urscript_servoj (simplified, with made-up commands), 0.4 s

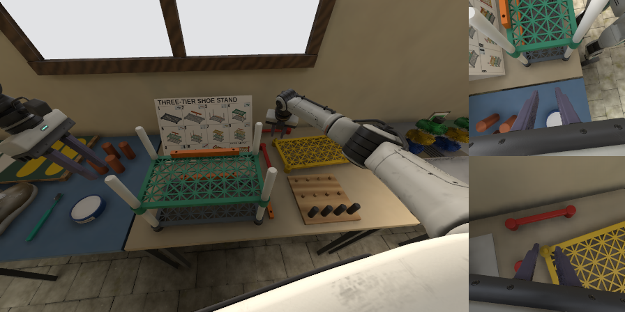R joints 68 29 -65 44 50 -69 48, 695 -394 76, 33 -22 -92, -54 -84 0, 36. L joints 71 46 -53 74 86 -105 -76, 529 303 219, -5 -26 -97, -98 20 0, 38. Torso joints 396. Base. Head -15 47. Camera 147 -20 585, 66 -18 -73, -26 -97 0
right: servoj([1.1899, 0.5131, -1.1389, 0.7646, 0.8725, -1.2047, 0.8363])
right: rq_move(184)
left: servoj([1.2472, 0.8042, -0.9228, 1.2966, 1.5012, -1.8401, -1.3270])
left: rq_move(180)
set_torso([0.396])
set_base([0.000, 0.000, 0.0000])
set_head([-0.2601, 0.8203])

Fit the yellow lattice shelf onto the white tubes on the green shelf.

right: servoj([1.1787, 0.5052, -1.1396, 0.7504, 0.8651, -1.1825, 0.8391])
left: servoj([1.2473, 0.8033, -0.9229, 1.2949, 1.5012, -1.8403, -1.3277])
set_base([0.000, 0.000, -0.0002])
